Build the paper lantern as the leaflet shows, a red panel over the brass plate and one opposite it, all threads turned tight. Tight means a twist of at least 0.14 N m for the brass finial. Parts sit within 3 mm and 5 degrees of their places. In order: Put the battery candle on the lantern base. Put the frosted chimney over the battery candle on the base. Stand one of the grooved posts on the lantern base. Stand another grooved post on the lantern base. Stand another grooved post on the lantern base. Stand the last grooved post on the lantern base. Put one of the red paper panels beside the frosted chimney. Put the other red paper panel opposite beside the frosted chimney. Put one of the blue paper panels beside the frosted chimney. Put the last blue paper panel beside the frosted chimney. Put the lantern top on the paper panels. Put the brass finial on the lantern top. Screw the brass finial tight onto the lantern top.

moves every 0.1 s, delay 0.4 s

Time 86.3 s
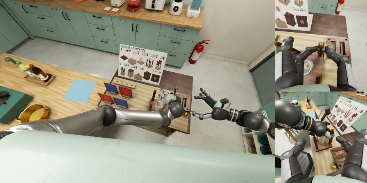C558 R580639314422538550554499584085t500448645i523600631m500550647r477600631e646551227 L560665347520565573596501473012t500515644i523420645m500485645r477420645e464620293 E506558

L499504499
L499504499
L499504499
L499504499
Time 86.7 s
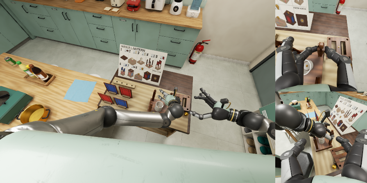C558 R580639314422539550554499584085t500448645i523600631m500550647r477600631e646551227 L560667347519565574597501474012t500515644i523420645m500485645r477420645e464621292 E506558

L499504499
hold
hold
Lt500490496m500515494r500501500
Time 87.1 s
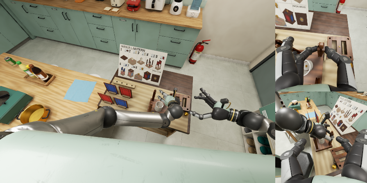C558 R580639314422538550554499584085t500448645i523600631m500550647r477600631e646551227 L560670347519565574597501474012t500515644i523420645m500485645r477420645e464621292 E506558

Lt500497499m500505499
Lt500501500m500499500r500499500
Lr500499500
L498497497t500501500
L497493494t500501500m500500499
L497488490t500503500m500498500
L496484487t500504500m500497500
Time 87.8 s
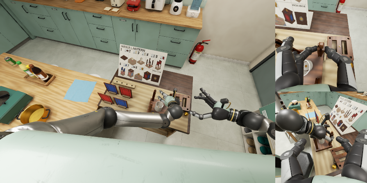C558 R580639314422538550554499584085t500448645i523600631m500550647r477600631e646551227 L560670347519565574597501474015t500516644i523420645m500484646r477420645e465621291 E506558

L495482487m500497500
L496483487t500503500i500491495r500491495
L497486489t500503500i500486492m500498500r500484490
L498491492i500486492m500499501r500483489
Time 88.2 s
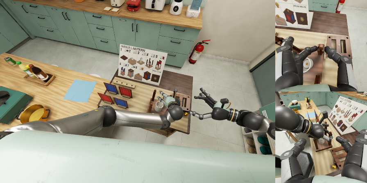C558 R580639314422538550554499584085t500448645i523600631m500550647r477600631e646551227 L560667344519565573597501474018t500518644i523420645m500482646r477420645e464620292 E506558

L498495496i500489492m500499501r500486490
Li500494495r500491493
Li500495496r500495495
Lr500497497
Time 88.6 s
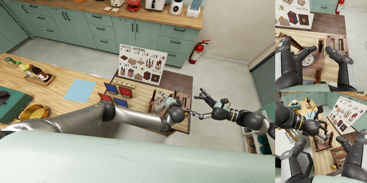C558 R580639314422538550554499584085t500448645i523600631m500550647r477600631e646551227 L558661339519565574597501474024t500522644i523410639m500480646r477410639e463617298 E506558

Li500495496
Lt500501501i500494495m500499500
Lt500508503i500500499m500492502r500503503
Lt500523506i500508506m500476505r500512510
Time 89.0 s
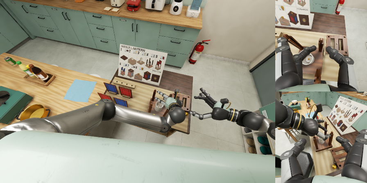C558 R580639314422538550554499584085t500448645i523600631m500550647r477600631e646551227 L558660338519565574597501474026t500523644i523405636m500479647r477400631e464616299 E506558

Lt500538503i500517511m500459502r500522514
Lt500543499i500523513m500457498r500524514
Lm500472496r500518509
Lt500520496m500483496
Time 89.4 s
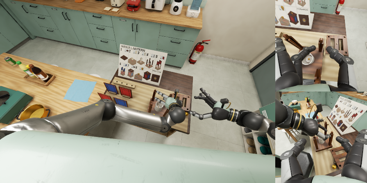C558 R580639314422538550554499584085t500448645i523600631m500550647r477600631e646551227 L558660338519565574597501474033t500526646i523401632m500475648r477399630e464616299 E506558

Lt500513496r500504502
Li500502501
Lt500502498i500503500m500501499r500503500
L498495504502502501500t500496499i500506500m500506500r500506500
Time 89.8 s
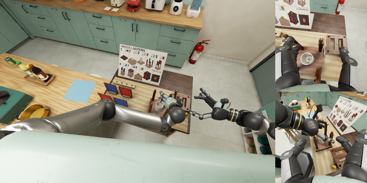C558 R580639314422538550554499584085t500448645i523600631m500550647r477600631e646551227 L558660338519565574597501474118t500567648i523423645m500432648r477423645e464616299 E506558

L497491511505505503500t500492500i500509500m500509500r500509500
L495485521508508505500t500490500i500510500m500510500r500510500
L494480529510511507500t500490500i500510500m500510500r500510500e482490516
L492477534512514508500t500492500i500510500m500510500r500510500
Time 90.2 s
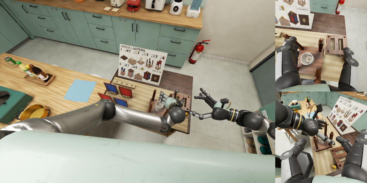C558 R580639314422538550554499584085t500448645i523600631m500550647r477600631e646551227 L558660339519565574596501474126t500574645i523427647m500428647r477427647e464616299 E506558

L491476536513515508500t500493500i500511500m500511500r500511500
L489479536513517509500t500494499i500511500m500511500r500511500
L487481536513519510500t500494499i500512500m500511500r500511500e463494510
L483486535511521512500t500493499i500512500m500511500r500511500e458493508
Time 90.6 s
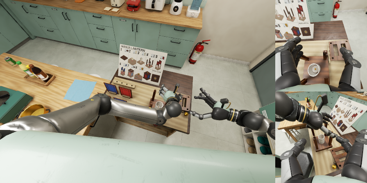C558 R580639314422538550554499584085t500448645i523600631m500550647r477600631e646551227 L556653350524557579591514462105t500563646i523439647m500440647r477439647e459613304 E506558

L480491533510522512500t500492500i500512500m500512500r500511500e457491506
L476497530508523512500t500491500i500512500m500512500r500511500e458489505
L472504526505523512500t500490500i500512500m500512500r500512500e460485505
L467510521502522512500t500490500i500512500m500512500r500512500e462482506
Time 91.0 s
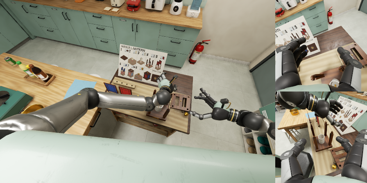C558 R580639314422538550554499584085t500448645i523600631m500550647r477600631e646550227 L552644366538546580575536444086t500556645i523453647m500453647r477452647e445609309 E506558

L462513516500520512500t500490500i500512500m500512500r500512500e465479506
L459514512497519510500t500490500i500512500m500512500r500512500e468478505
L456513509495518509500t500489500i500510500m500506500r500512500e470477504
L455513504494515508500t500488500i500505500m500506500r500506500e473478502
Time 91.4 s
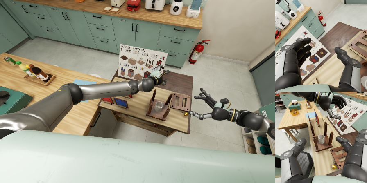C558 R581639314422538550554499584085t500448645i523600631m500550647r477600631e647551227 L543645378554547570544555429063t500547645i523466647m500467647r477465647e427604312 E506558

L455512502493514507500t500488500i500504500m500504500r500505500
L454512500492512506500t500488500
L455511497492511505500t500494500i500501500
L455511494491510504500t500496499i500503499m500503499r500503499
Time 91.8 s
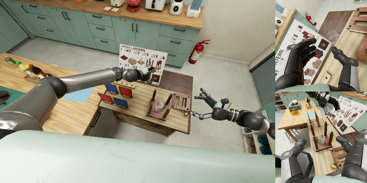C558 R581639314422538550554499584085t500448645i523600631m500550647r477600631e647550227 L525651383563558552515556419041t500536645i523479647m500478647r477479647e412595314 E506558

L455511492490508503500t500498500i500501500m500501500r500500499e485484499
L454510492490507502500t500495500
L454509490490507502500t500496499i500501500m500502500r500501500
L456508487489506501500t500490497i500504498m500505498r500504499
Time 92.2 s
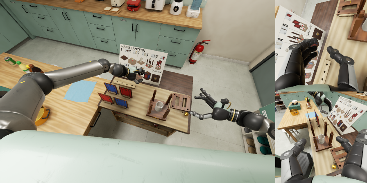C558 R581639314422538550554499584085t500448645i523600631m500550647r477600631e647550227 L506657382565568533495547412026t500525645i523482647m500482647r477482647e402588313 E506558

L456507486488505499500t500498500i500499500m500499500r500499501
L458506485488504498500
L461506485489503499500
L471509487491502499500r500499500
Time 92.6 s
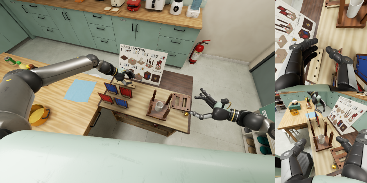C558 R581639314422538550554499584085t500448645i523600631m500550647r477600631e647550227 L487661378565574515484533407021t500521645i523483647m500483647r477483646e395582311 E506558

L485512490493502499500
L497512493
L504509496498501500500
L503506497
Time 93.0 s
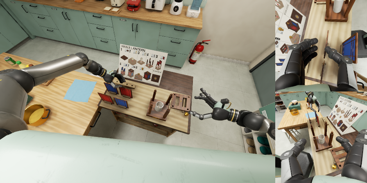C558 R581639314422539550554499584085t500448645i523600631m500550647r477600631e647550227 L469664371567574499480518404020t500520645i523482646m500482647r477482647e391579309 E506558

hold
L499499499
hold
hold
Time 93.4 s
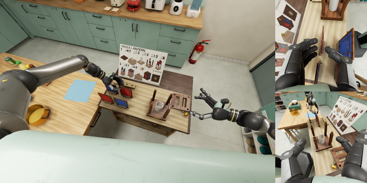C558 R581639314422539550554499584085t500448645i523600631m500550647r477600631e647550227 L468669369568573494478512403020t500520645i523482647m500482647r477482647e393581310 E506558

hold
L504503499
L509508498
L514513497
L517516498
L515515498
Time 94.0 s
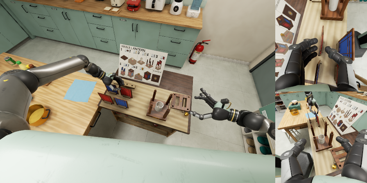C558 R581639314422539550554499584085t500448645i523600631m500550647r477600631e647550227 L468670369568573494478512403020t500520645i523482647m500482647r477482647e394581310 E506558

L510511498e510504504
L504505498
hold
L499499499
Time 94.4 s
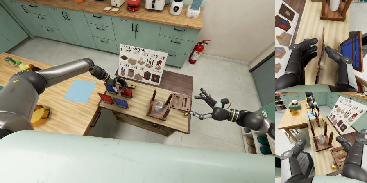C558 R581639314422539550554499584085t500448645i523600631m500550647r477600631e647550227 L475676369568573494478512403020t500520645i523482647m500482647r477482647e398585311 E506558

hold
Lt500498500i500502500m500502500r500502500
Lt500495500i500505500m500505500r500505500
hold
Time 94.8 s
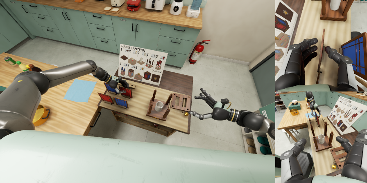C558 R581639314422538550554499584085t500448645i523600631m500550647r477600631e647550227 L477678368568573494478512403020t500520645i523482647m500482647r477482647e400586312 E506558

Lt500495500i500505500m500505500r500505500
Lt500495500i500505500m500505500r500505500
Lt500495500i500505500m500505500r500505500
Lt500495500i500505500m500505500r500505500
Lt500495500i500505500m500506500r500505500
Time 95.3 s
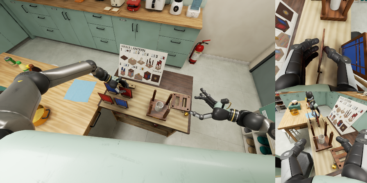C558 R581639314422539550554499584085t500448645i523600631m500550647r477600631e647550227 L477678368568573494478512403013t500516645i523486647m500486647r477486647e400586312 E506558

Lt500495500i500505500m500505500r500505500
Lt500493497i500503498m500503498r500504498
Lt500486492i500507496m500507496r500507496
Lt500479487i500510494m500510494r500510494
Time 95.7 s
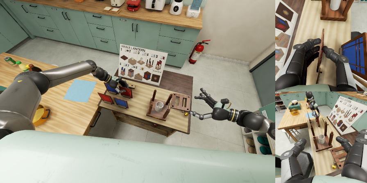C558 R581639314422539550554499584085t500448645i523600631m500550647r477600631e647550227 L477678368568573494478512403003t500511645i523491647m500491647r477491647e400586312 E506558

Lt500481489i500510495
L499494499t500481490i500511496m500511496r500511496
L499487499
L499477499m500511495
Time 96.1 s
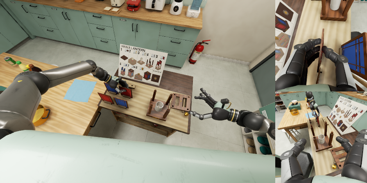C558 R581639314422539550554499584085t500448645i523600631m500550647r477600631e647550227 L477678368568573494478512403000t500510645i523493646m500493646r477493646e400586312 E506558

L499469499
L501466498
L506465496
L518465492
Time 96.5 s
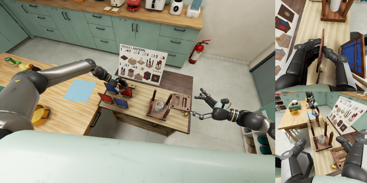C558 R581639314422538550554499584085t500448645i523600631m500550647r477600631e647550227 L477674368568573494478512403000t500509644i523493646m500493647r477493647e399585312 E506558

L529467486
L540469480e504494506
L547470476e508495508
L550470472
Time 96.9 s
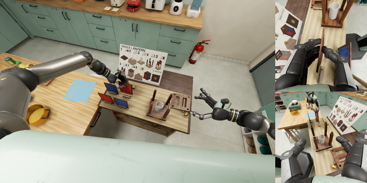C558 R581639314422538550554499584085t500448645i523600631m500550647r477600631e647550227 L479660367568573494478513403000t500509644i523493646m500493646r477493647e394579311 E506558

L548470470499501500500
L546470468
L546469466
L544471464e521497513
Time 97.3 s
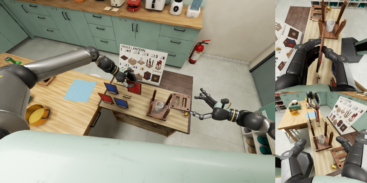C558 R581639314422538550554499584085t500448645i523600631m500550647r477600631e647550227 L498647358567574494478512403000t500509644i523493646m500493646r477493647e394577312 E506558

L542471462499500499500e524496514
L539474461e525498513
L534479463e524500511
L527489469499499499500
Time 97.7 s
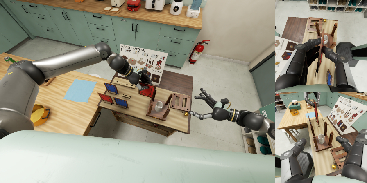C558 R581639314422538550554499584085t500448645i523600631m500550647r477600631e647550227 L518634344567574493477511403000t500509644i523493646m500493646r477493647e401577317 E506558

L517501479
L507509488
L501511495
L498507499
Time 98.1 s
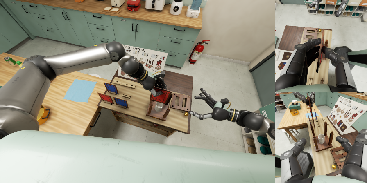C558 R581639314422538550554499584085t500448645i523600631m500550647r477600631e647551227 L535624329568573492477510403000t500509644i523493646m500493646r477493647e411576322 E506558

hold
L499499499
hold
hold
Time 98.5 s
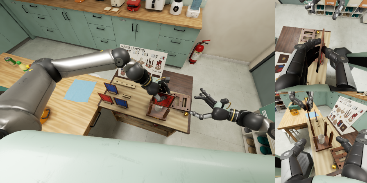C558 R581639314422539550554499584085t500448645i523600631m500550647r477600631e647551227 L538628324568573492478509403000t500509644i523493646m500493646r477493647e415579323 E506558

L499502498500500501500
L498505496500499502500
L499507496
L499508498
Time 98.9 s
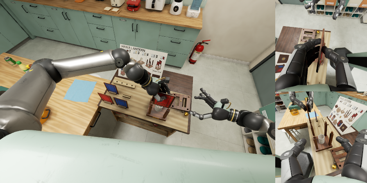C558 R581639314422538550554499584085t500448645i523600631m500550647r477600631e647551227 L538628325568573492478510403000t500509644i523493646m500493646r477493647e415579323 E506558

L498507499
L498506499
hold
hold
